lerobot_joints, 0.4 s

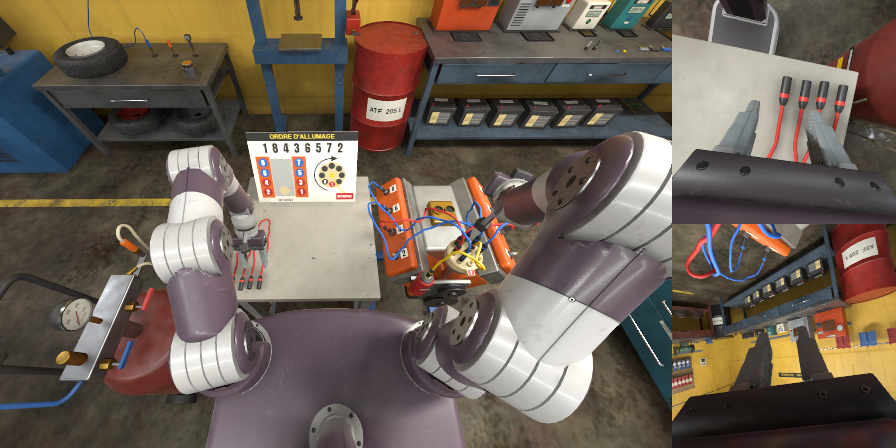R joints 32 -8 35 120 -1 -26 1, 445 -427 1271, 73 -45 -51, 53 85 0, 32. L joints 13 55 22 87 -7 41 -6, 365 276 951, -41 -2 -91, -2 100 -1, 56. Torso joints 886. Base. Head 0 57. Camera 13 1 1748, 54 0 -84, 0 -100 0
{"right_j1.pos": 32.1, "right_j2.pos": -7.8, "right_j3.pos": 34.6, "right_j4.pos": 119.8, "right_j5.pos": -0.6, "right_j6.pos": -25.9, "right_j7.pos": 0.6, "right_grip.pos": 34, "left_j1.pos": 12.9, "left_j2.pos": 54.8, "left_j3.pos": 21.5, "left_j4.pos": 86.6, "left_j5.pos": -6.7, "left_j6.pos": 41.0, "left_j7.pos": -6.1, "left_grip.pos": 60, "t1.pos": 886.1, "forward.pos": 0.0, "left.pos": 0.0, "turn_left.pos": 0.0, "pan.pos": 0.1, "tilt.pos": 57.3}

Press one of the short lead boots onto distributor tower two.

{"right_j1.pos": 32.1, "right_j2.pos": -7.9, "right_j3.pos": 34.6, "right_j4.pos": 119.8, "right_j5.pos": -0.7, "right_j6.pos": -25.9, "right_j7.pos": 0.7, "right_grip.pos": 34, "left_j1.pos": 12.6, "left_j2.pos": 58.9, "left_j3.pos": 21.8, "left_j4.pos": 83.7, "left_j5.pos": -7.7, "left_j6.pos": 40.8, "left_j7.pos": -5.1, "left_grip.pos": 60, "t1.pos": 886.2, "forward.pos": 0.0, "left.pos": 0.2, "turn_left.pos": 0.0, "pan.pos": 0.0, "tilt.pos": 57.3}
